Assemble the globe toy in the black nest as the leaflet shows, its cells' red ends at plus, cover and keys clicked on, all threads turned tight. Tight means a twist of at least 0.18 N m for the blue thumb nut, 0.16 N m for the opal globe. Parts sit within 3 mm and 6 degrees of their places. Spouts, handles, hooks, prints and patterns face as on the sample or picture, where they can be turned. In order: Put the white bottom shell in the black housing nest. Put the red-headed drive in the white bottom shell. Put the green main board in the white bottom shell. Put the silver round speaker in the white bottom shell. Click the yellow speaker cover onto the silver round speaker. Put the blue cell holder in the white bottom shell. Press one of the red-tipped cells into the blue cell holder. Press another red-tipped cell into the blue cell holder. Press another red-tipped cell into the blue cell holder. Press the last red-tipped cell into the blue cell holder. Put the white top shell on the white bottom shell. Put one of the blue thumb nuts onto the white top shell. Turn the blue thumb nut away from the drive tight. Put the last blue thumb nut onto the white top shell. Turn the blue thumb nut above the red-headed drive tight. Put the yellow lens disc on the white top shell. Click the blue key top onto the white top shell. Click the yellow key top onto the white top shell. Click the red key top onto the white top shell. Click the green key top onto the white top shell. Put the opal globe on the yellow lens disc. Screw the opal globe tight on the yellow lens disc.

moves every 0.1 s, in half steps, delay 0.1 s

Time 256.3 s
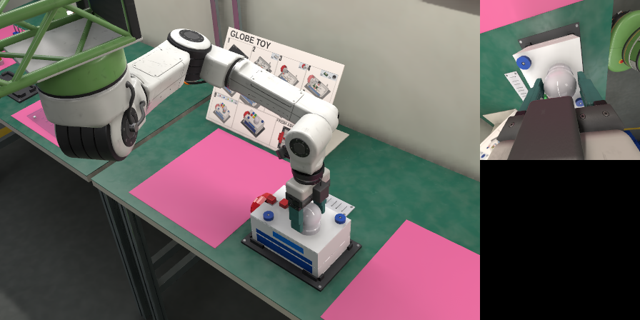C540 R520733474500600500446500416068e457651522

R500500498500384500500e487534494
R500500500500384500500
R498500500500386500500e486534492
R500500498500386500500
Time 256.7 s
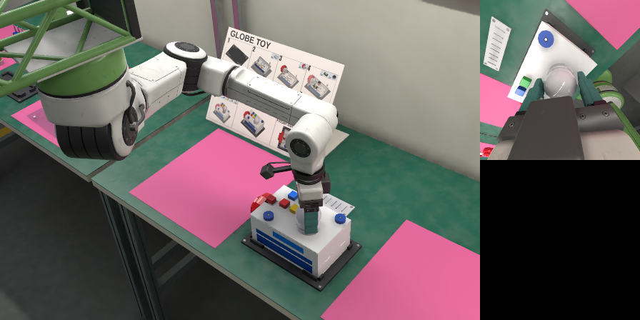C540 R520733474500600500516500401068e454656521

R500500500500384500500e486538490
R500498500500388500500
R498498500502412500500
R500500498502440500484
